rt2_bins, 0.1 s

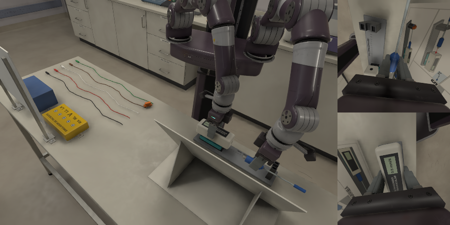R 380 122 84, -1 -1 -100, -97 23 0, 52. L 502 288 127, -4 -17 -98, 97 -23 0, 22. Base. Camera 987 186 683, -69 -31 -66, -43 90 3

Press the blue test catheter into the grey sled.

0 128 128 127 128 128 128 142 125 127 128 128 128 128 255 128 128 128
